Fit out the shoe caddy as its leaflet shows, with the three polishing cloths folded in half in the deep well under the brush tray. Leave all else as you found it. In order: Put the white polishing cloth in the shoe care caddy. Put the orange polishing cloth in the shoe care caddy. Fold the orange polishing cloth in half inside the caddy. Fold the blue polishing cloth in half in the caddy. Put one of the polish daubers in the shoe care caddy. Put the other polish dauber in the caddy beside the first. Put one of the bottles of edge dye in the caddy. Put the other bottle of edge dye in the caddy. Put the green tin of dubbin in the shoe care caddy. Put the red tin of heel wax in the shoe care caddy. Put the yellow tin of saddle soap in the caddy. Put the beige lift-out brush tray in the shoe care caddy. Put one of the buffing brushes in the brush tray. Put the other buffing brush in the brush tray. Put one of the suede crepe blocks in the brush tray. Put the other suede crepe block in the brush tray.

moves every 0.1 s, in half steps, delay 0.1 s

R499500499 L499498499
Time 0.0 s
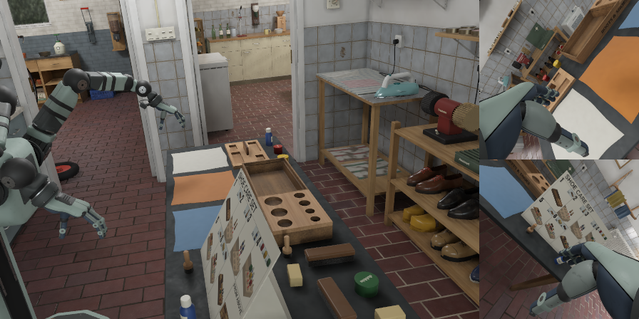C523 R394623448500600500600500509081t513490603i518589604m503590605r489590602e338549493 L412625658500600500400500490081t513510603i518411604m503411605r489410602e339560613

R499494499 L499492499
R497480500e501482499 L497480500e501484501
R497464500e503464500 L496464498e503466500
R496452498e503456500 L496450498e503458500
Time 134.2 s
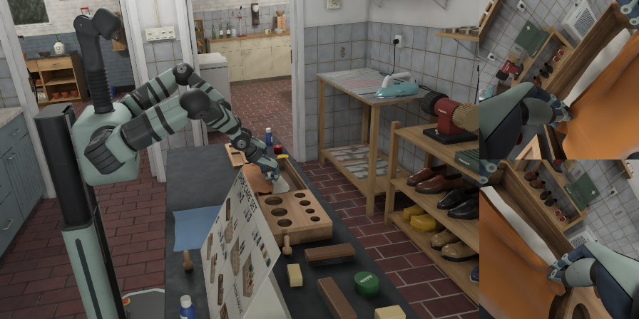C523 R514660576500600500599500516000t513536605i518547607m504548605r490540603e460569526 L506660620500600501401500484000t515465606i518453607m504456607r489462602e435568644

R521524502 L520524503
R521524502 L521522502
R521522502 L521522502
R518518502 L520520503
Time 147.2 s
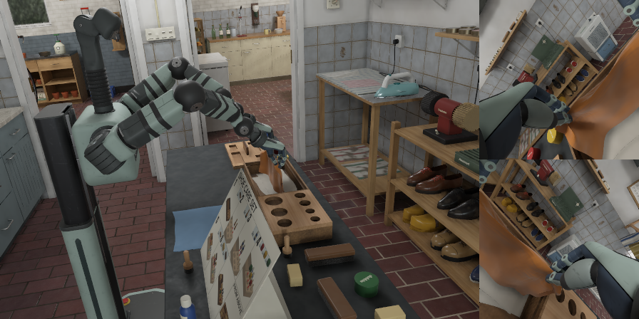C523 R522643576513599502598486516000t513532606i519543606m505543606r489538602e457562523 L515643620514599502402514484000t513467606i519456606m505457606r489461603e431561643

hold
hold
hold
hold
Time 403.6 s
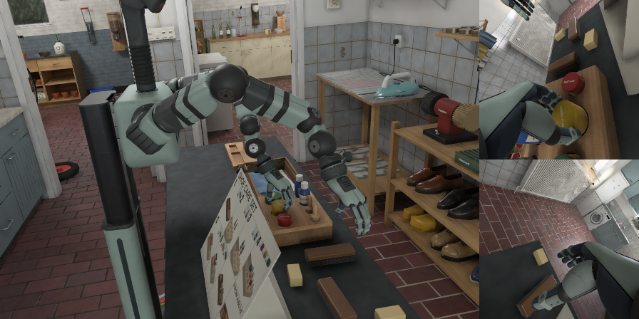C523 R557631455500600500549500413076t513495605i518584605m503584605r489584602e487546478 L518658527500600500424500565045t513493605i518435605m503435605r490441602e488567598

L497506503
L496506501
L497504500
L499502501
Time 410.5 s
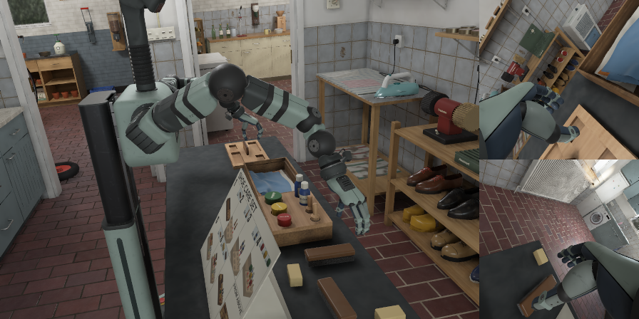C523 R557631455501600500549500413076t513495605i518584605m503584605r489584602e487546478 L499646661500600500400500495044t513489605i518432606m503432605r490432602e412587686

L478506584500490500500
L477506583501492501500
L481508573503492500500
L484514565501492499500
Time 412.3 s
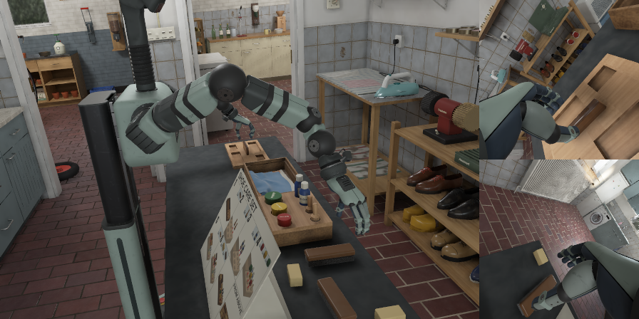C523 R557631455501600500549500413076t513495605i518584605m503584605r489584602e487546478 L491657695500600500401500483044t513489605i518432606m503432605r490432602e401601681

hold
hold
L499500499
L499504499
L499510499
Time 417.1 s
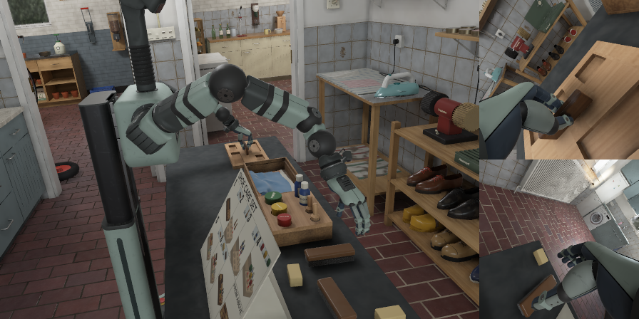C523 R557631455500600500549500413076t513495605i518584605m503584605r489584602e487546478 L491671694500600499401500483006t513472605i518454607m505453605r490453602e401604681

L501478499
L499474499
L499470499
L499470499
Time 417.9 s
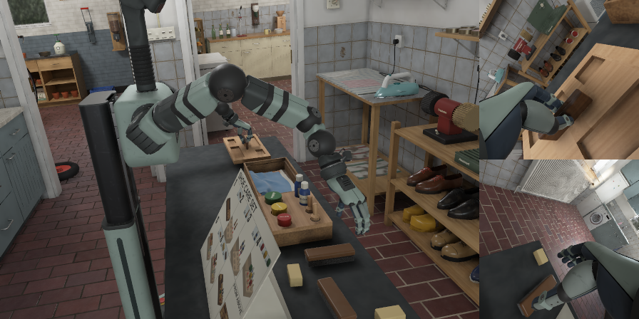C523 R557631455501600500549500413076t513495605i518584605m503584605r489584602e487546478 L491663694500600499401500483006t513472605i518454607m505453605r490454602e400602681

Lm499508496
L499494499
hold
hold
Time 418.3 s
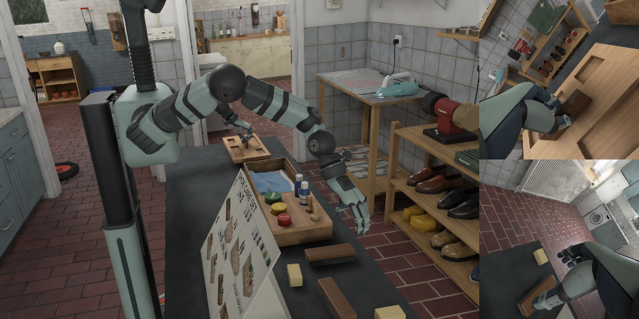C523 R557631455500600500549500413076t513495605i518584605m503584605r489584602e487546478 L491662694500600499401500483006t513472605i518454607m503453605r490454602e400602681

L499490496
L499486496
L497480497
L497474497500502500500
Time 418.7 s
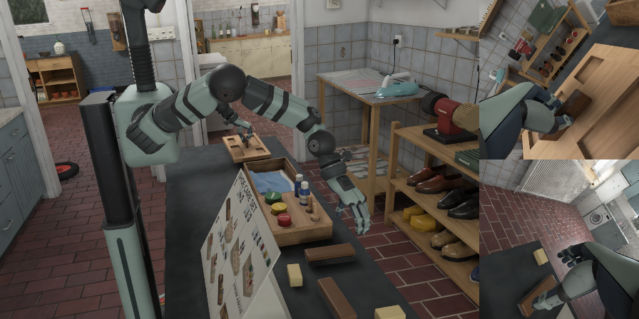C523 R557631455500600500549500413076t513495605i518584605m503584605r489584602e487546478 L491661694500600499401500483006t513472605i518453607m503453605r490454602e400602681

L500466497
L500460497499502499500
L502458493500504497500
L502460487
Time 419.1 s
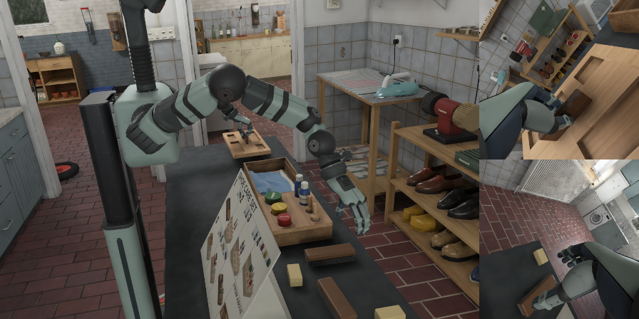C523 R557631455500600500549500413076t513495605i518584605m503584605r489584602e487546478 L492655694501600499401500485006t513472605i518453607m503453605r490454602e401600682

L505464479499502499500
L506470472
L511476462
L512480455
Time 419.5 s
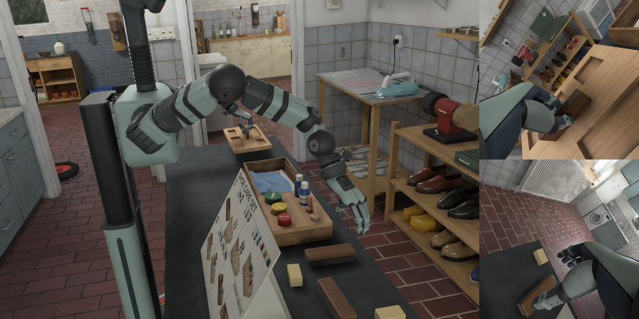C523 R557631455501600500549500413076t513495605i518584605m503584605r489584602e487546478 L493649691502600498401502486006t513472605i518453607m503453605r490454602e401599682

L513482449500502500500e518492505
L513484447e520488506
L514484445
L514486445
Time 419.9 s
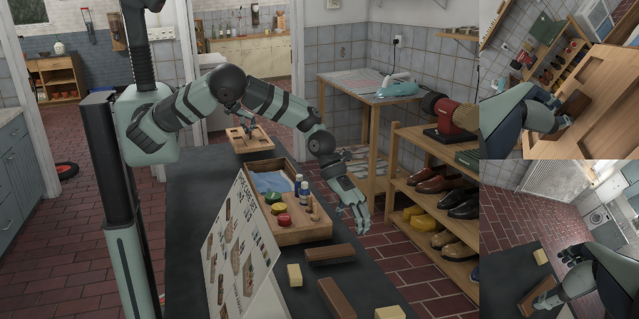C523 R557631455501600500549500413076t513495605i518584605m503584605r489584602e487546478 L497646680502600498401502487006t513472605i518453607m503453605r490454602e405597683

L514486445
L514488445
L514490442
L513492441
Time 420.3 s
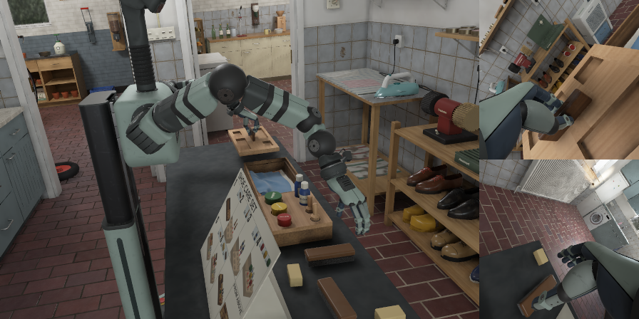C523 R557631455500600500549500413076t513495605i518584605m503584605r489584602e487546478 L500644668502600498401501487006t513472605i518453607m503453605r490454602e410589685

L513494438
L514496440
L513496438
L513496438
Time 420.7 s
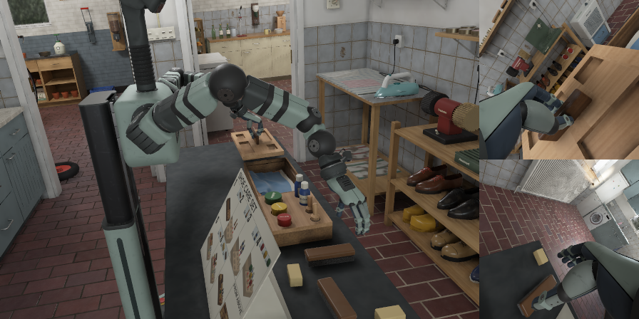C523 R557631455501600500549500413076t513495605i518584605m503584605r489584602e487546478 L504644656502600498401501487006t513472605i518453607m503453605r490454602e421576686

L513496438
L513496438499502499500
L513496438
L511496439
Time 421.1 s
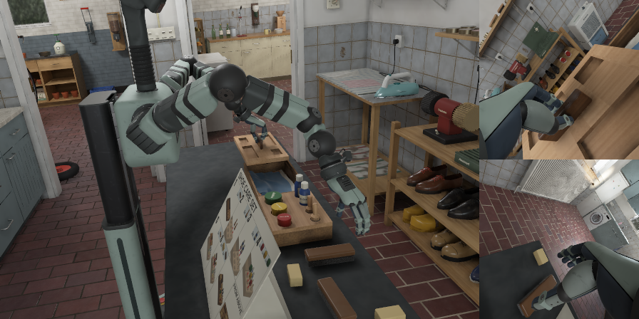C523 R557631455500600500549500413076t513495605i518584605m503584605r489584602e487546478 L508644642502600498401502487006t513472605i518453607m503453605r490454602e436564681

L511496439t502465482i497525488
L511496439
L513496438
L514496440
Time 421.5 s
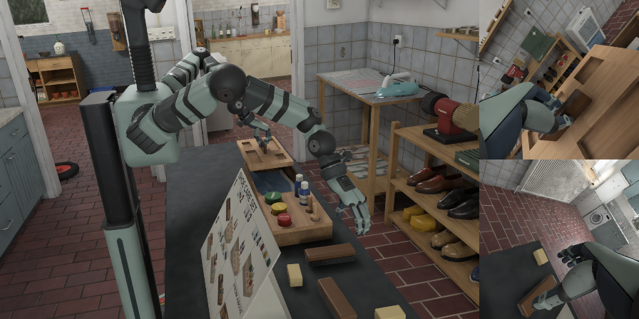C523 R557631455500600500549500413076t513495605i518584605m503584605r489584602e487546478 L511644631502600498401502488006t513472605i518453607m503453605r490454602e452556672

L513496441
L513496441
L511496442e551494443
L510498446
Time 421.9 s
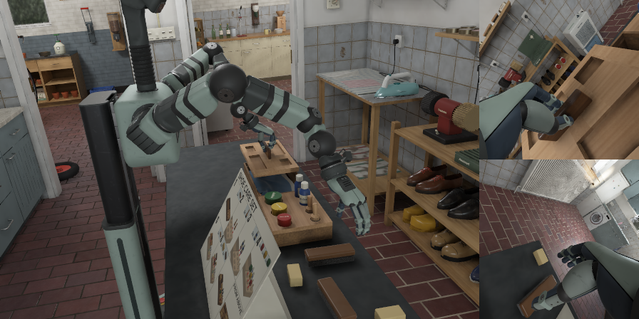C523 R557631455500600500549500413076t513495605i518584605m503584605r489584602e487546478 L514644617502600498401502488006t513472605i518453607m503453605r490454602e465551659

L508500454
L507504461
L505506468
L502508476
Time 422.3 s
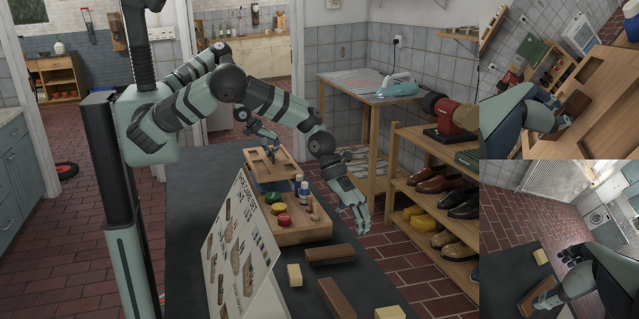C523 R557631455500600500549500413076t513495605i518584605m503584605r489584602e487546478 L517645606502600498401502488006t513472605i518453607m503453605r490454602e474551648

L500508483
L500510489
L499508490
L497506491
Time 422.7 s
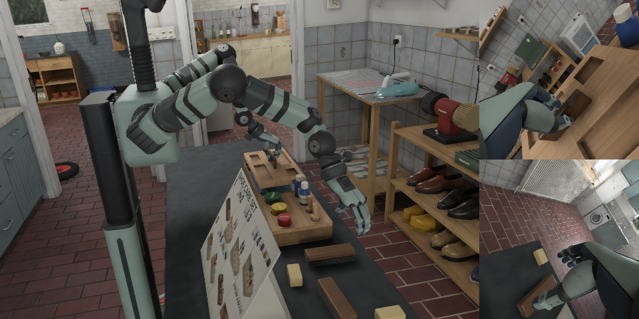C523 R557631455500600500549500413076t513495605i518584605m503584605r489584602e487546478 L519648601502600498401502488006t513472605i518453607m503453605r490454602e478552643

L499502496
L499500499
hold
hold
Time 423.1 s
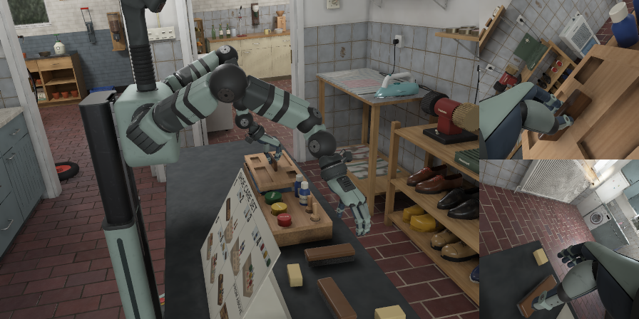C523 R557631455500600500549500413076t513495605i518584605m503584605r489584602e487546478 L519650599502600498401502488006t513472605i518453607m503453605r490454602e479554641

hold
hold
hold
L497494503
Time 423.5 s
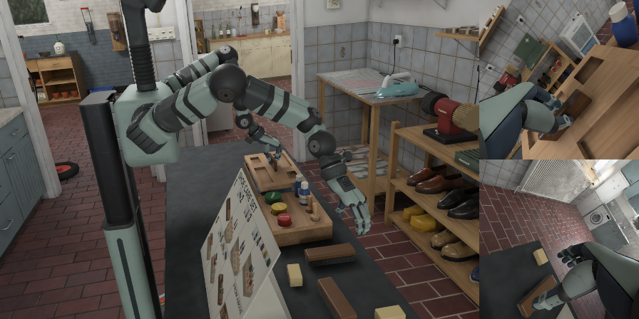C523 R557631455500600500549500413076t513495605i518584605m503584605r489584602e487546478 L519650599502600498401502488006t513472605i518453607m503453605r490454602e479554641

hold
L496496501
hold
hold
L499498501
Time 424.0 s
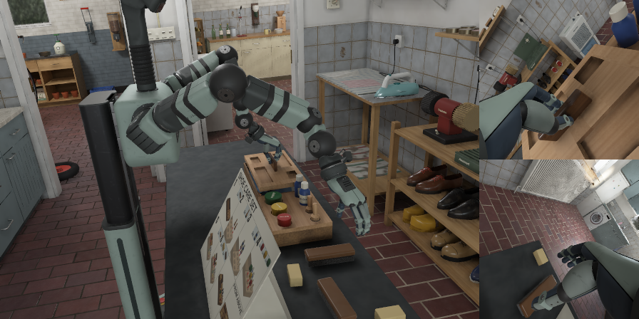C523 R557631455500600500549500413076t513495605i518584605m503584605r489584602e487546478 L519650600502600498401502488006t513472605i518453607m503453605r490454602e479553642

L499498501500502500500
L499500501
L496502501
L497504500
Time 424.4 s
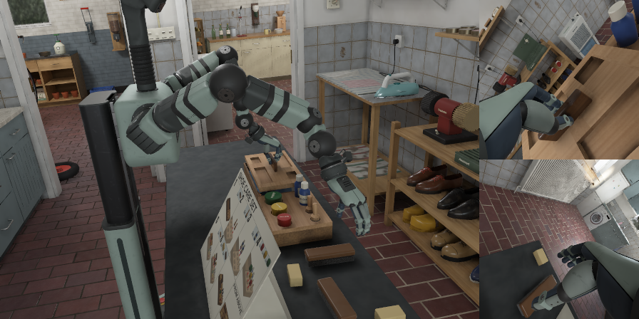C523 R557631455500600500549500413076t513495605i518584605m503584605r489584602e487546478 L519651600502600498401502488006t513472605i518453607m503453605r490454602e479554642

L497504500497502500500
L497504500
L496502501
L497500500
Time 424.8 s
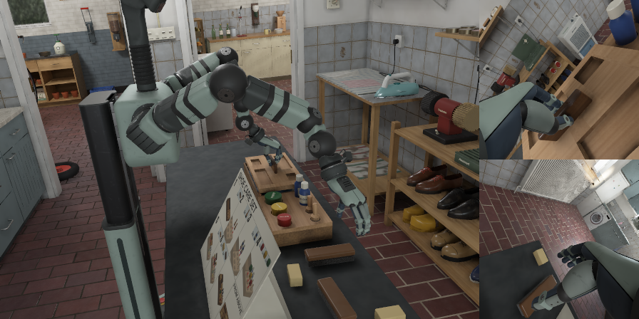C523 R557631455500600500549500413076t513495605i518584605m503584605r489584602e487546478 L519653600502600497401502489006t513472605i518453607m503453605r490454602e479556643

L497500500
hold
hold
hold
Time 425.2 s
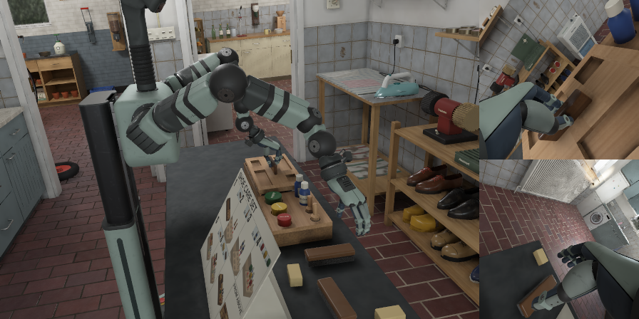C523 R557631455500600500549500413076t513495605i518584605m503584605r489584602e487546478 L519654599502600497401502489006t513472605i518453607m503453605r490454602e479556643

hold
L499496501
L500498500
L499500499
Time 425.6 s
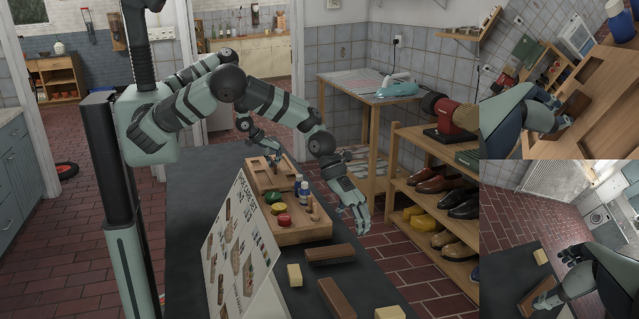C523 R557631455500600500549500413076t513495605i518584605m503584605r489584602e487546478 L519653600502600497401502489006t513472605i518453607m503453605r490454602e479556643

L497502500
L496502501
L497502503
L497502500t502465482i497526487m501507497
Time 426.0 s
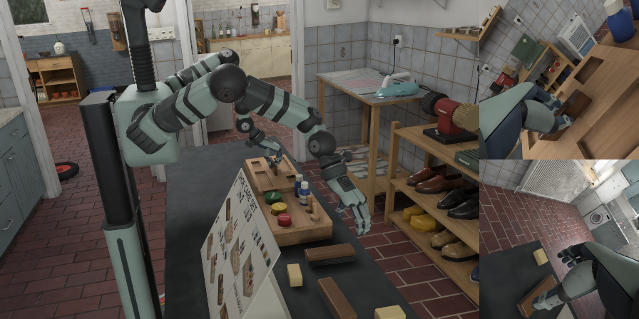C523 R557631455500600500549500413076t513495605i518584605m503584605r489584602e487546478 L519655599502600497401502489006t513472605i518453607m503453605r490454602e480557643

L497502500
L497502500
L499502501
L499502501
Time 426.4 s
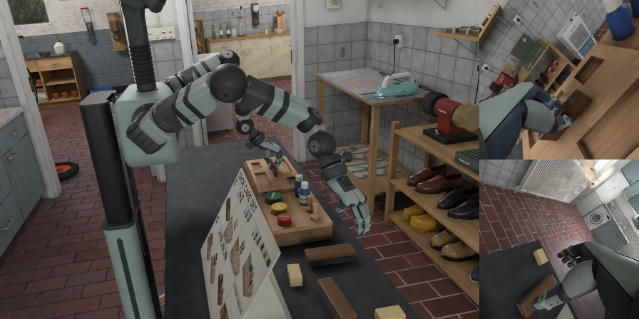C523 R557631455500600500549500413076t513495605i518584605m503584605r489584602e487546478 L519656599502600497401502489006t513472605i518453607m503453605r490454602e480558642

L496500501
L496498501
hold
hold
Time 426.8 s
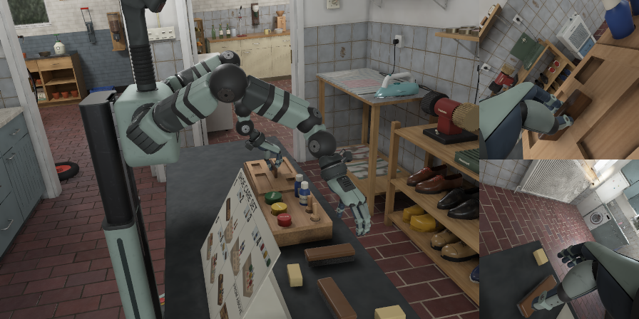C523 R557631455500600500549500413076t513495605i518584605m503584605r489584602e487546478 L519657599502600497401502489006t513472605i518453607m503453605r490454602e481559642

L497496500
L497498500
hold
hold
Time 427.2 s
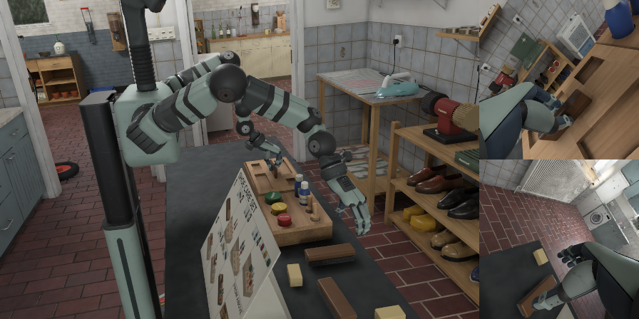C523 R557631455500600500549500413076t513495605i518584605m503584605r489584602e487546478 L519657599502600497401502489006t513472605i518453607m503453605r490454602e481559642

hold
L499500501t500481493i499514495m500504498r500503499
Lt499500500i500501500m500501500r500501500
Lt500501500i500499500m500499500r500499500
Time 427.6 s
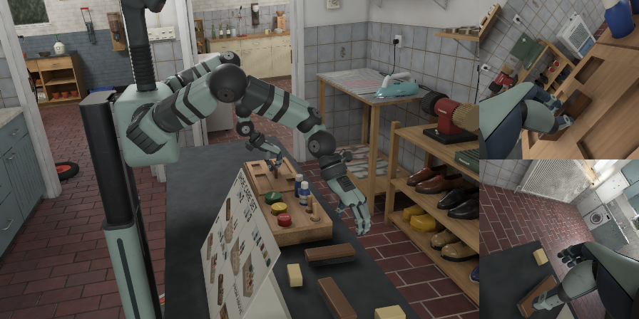C523 R557631455500600500549500413076t513495605i518584605m503584605r489584602e487546478 L519658599502600497401502489006t513472605i518453607m503453605r490454602e481559642

hold
Li499499500m500498500r500498500
L496498501t500500499i499499500m500498500r500498500
Lt500503499i499495499m500495500r500495500
Lt500506499i499488499m500492500r500492500
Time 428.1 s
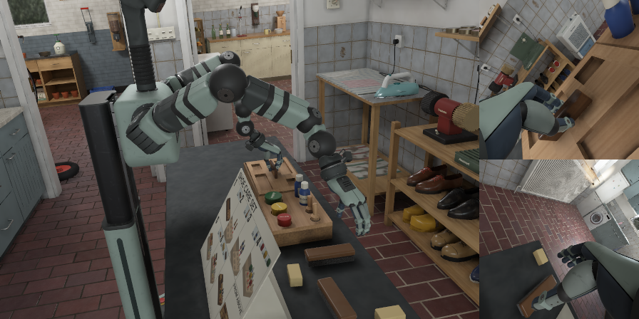C523 R557631455500600500549500413076t513495605i518584605m503584605r489584602e487546478 L519658599502600497401502489011t513475605i518451607m503451606r490452602e481559642

Lt500508500i500488498m500490500r500492500
Lt500509500i500489499m500489500r500491500
Lt500509500i500492499m500489500r500490500
Lt500506500m500493500r500491500
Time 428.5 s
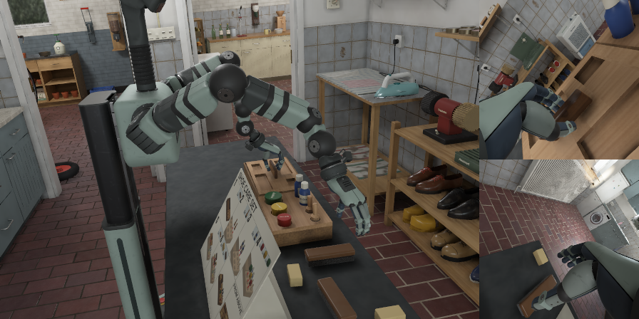C523 R557631455500600500549500413076t513495605i518584605m503584605r489584602e487546478 L519658599502600497401502489026t513480605i517441606m503443606r490444602e481559642

Lt500503500i500497500
hold
hold
hold
hold
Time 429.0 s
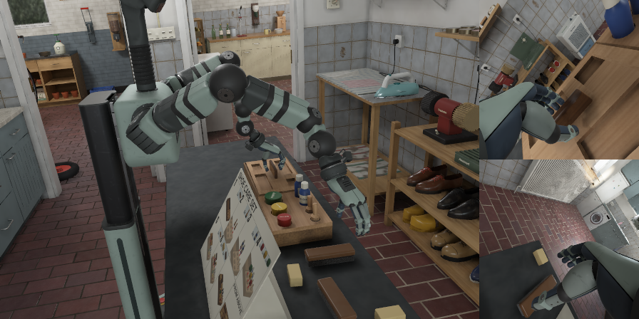C523 R557631455500600500549500413076t513495605i518584605m503584605r489584602e487546478 L519658599502600497401502489041t513487605i517434605m503434606r490434602e481559642

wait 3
L497494500
L497488500
L499480501
L499472501
L496466501e488482508
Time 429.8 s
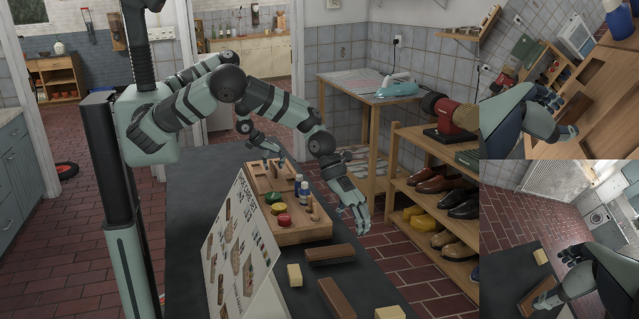C523 R557631455500600500549500413076t513495605i518584605m503584605r489584602e487546478 L519655599502600497401502489041t513487605i517434605m503434606r490434602e480557642

L496460501e486480511
L496460507
L494460517500498500500
L488464531500496500500
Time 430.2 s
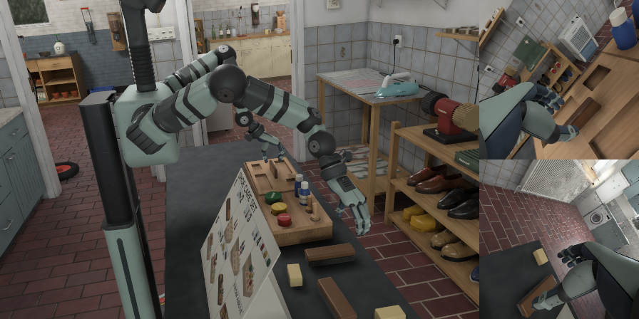C523 R557631455500600500549500413076t513495605i518584605m503584605r489584602e487546478 L519647600502600497401502489041t513487605i517434605m503434606r490434602e477552644

L482470545500494500500
L476474562501490501500
L474478574501488501500
L473478579501488501500
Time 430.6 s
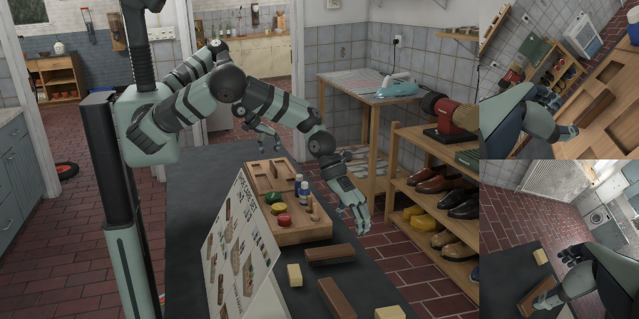C523 R557631455500600500549500413076t513495605i518584605m503584605r489584602e487546478 L515641609502600497401501484041t513487605i517434605m503434606r490434602e469548652

L471480580503488500500
L473480579503488500500e436510561
L474480577501488501500e432516559
L473478579501488501500e428518555
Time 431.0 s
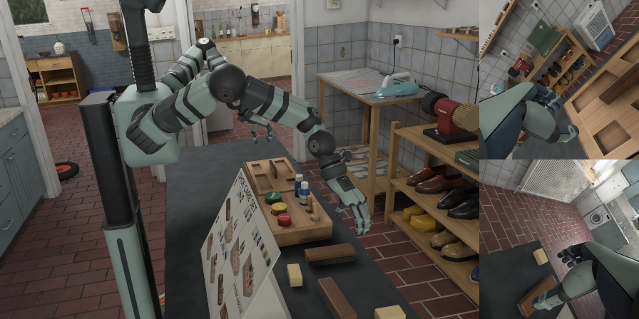C523 R557631455500600500549500413076t513495605i518584605m503584605r489584602e487546478 L510637624502600499403501476041t513487605i517434605m503434606r490434602e455548666

L473480576501488501500e428524549
L476482567501490501500e437526538
L480486555501492501500e450526528
L486488538503494500500e467518518
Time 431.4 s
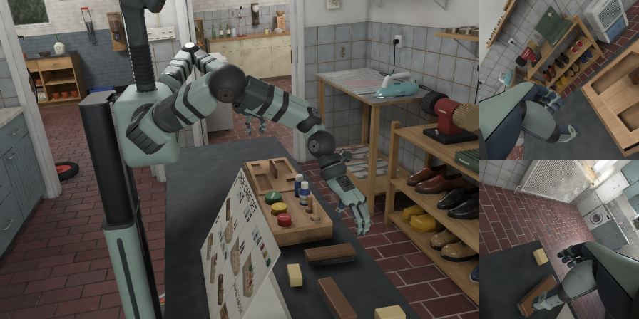C523 R557631455501600500549500413076t513495605i518584605m503584605r489584602e487546478 L504633641500600499405500468041t513487605i517434605m503434606r490434602e438553677

L489492524503496500500e481512509
L494496511
L497498503500498500500
hold
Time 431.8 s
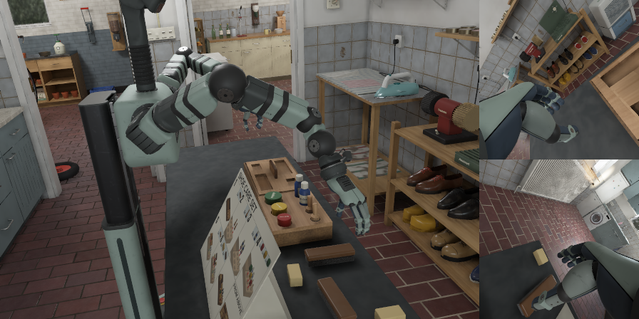C523 R557631455500600500549500413076t513495605i518584605m503584605r489584602e487546478 L501631648500600500407500464041t513487605i517434605m503434606r490434602e432556680

hold
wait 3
L497500497
hold
L499498499
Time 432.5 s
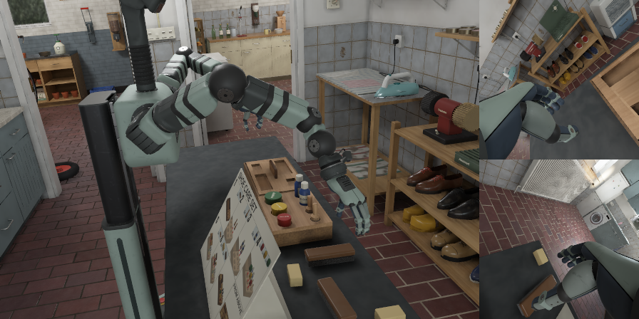C523 R557631455501600500549500413076t513495605i518584605m503584605r489584602e487546478 L501631648500600500407500464041t513487605i517434605m503434606r490434602e433556680

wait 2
R496498498
R493498496 B500500502
R492500491500502500500 B500499504
R490498490 B500499505
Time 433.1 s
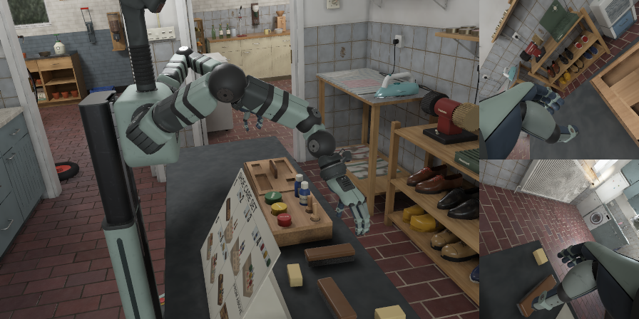C523 R557631455500600500549500413076t513495605i518584605m503584605r489584602e487546478 L501631648500600500407500464041t513487605i517434605m503434606r490434602e433556680

R488498487500504500500 B501499507
R483498483500504500500 B501499509
R479498481500504500500 B501498511
R477500478500504500500 B501498512
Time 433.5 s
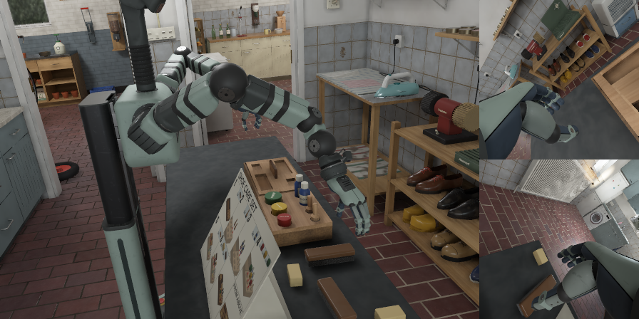C523 R557631455500600500549500413076t513495605i518584605m503584605r489584602e488545478 L500631650500600500408500462041t513487605i517434605m503434606r490434602e430556680

R475498474500506500500 B501498514
R474498472500506500500 B501498515
R471498472500506500500 B501498517
R470498468500508500500 B501498518
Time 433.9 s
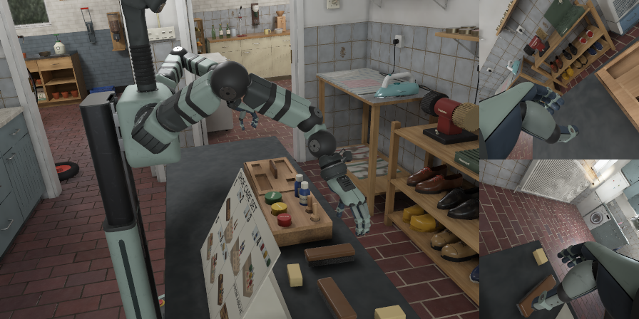C523 R557631455500600500549500413076t513495605i518584605m503584605r489584602e489544476 L496631653500600500409500458041t513487605i517434605m503434606r490434602e426556680

R467500465500508500500 B501497519
R466498464500508500500 B501497520
R464498462500508500500 B501497521
R463498461500508500500 B501497522
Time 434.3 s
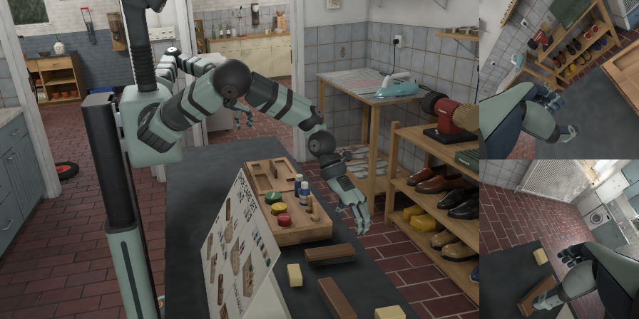C523 R557631455500600500549500413076t513495605i518584605m503584605r489584602e490543474 L491631657500600500412500452041t513487605i517434605m503434606r490434602e419556680

R460498461500510500500 B502497523
R460500461500510500500 B502497523
R461500459500510500500e477502467 B502496523
R460498458500508500500 B501496524
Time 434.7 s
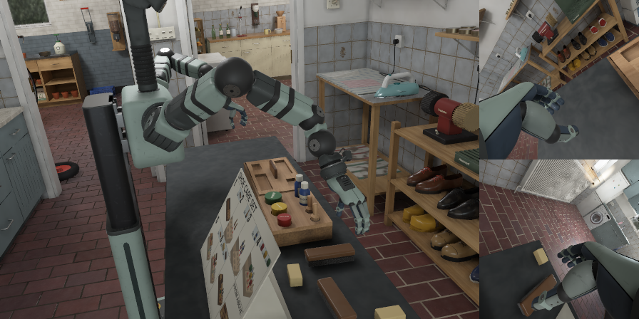C523 R557631455500600500549500413076t513495605i518584605m503584605r489584602e492542473 L486631661500600500415500447041t513487605i517434605m503434606r490434602e412556679

R459498456500508500500 B501497524
R459498456500510500500 B502497524
R459498459499510501500 B502496523
R461498459499510501500 B502496524
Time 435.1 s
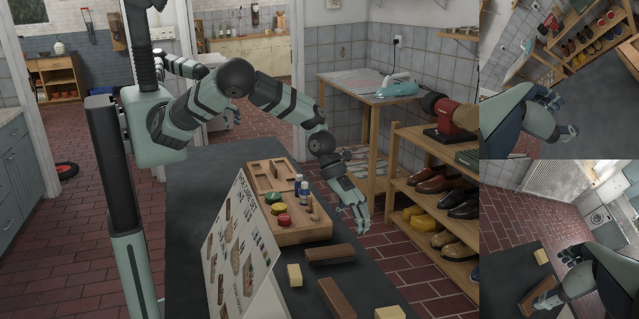C523 R557631455500600501549500413076t513495605i518584605m503584605r489584602e493542470 L478631665500600500420500440041t513487605i517434605m503434606r490434602e403556678

R463500458500510500500 B501497523
R461498459500508500500 B501497522
R461498462500508500500 B502497522
R464498465500508500500 B502497521
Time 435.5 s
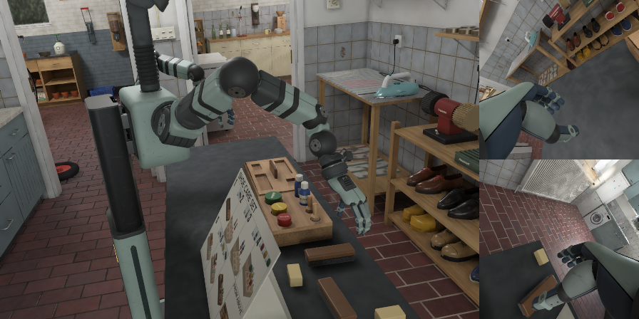C523 R558631456500600500549500413076t513495605i518584605m503584605r489584602e494541468 L471631669500600500424500435041t513487605i517434605m503434606r490434602e396556676

R468498467500508500500e478502477 B501497520
R470498468500508500500e478502477 B501497519
R468500467499506499500e481498485 B501498518
R471500470499506499500e487484504 B501498516
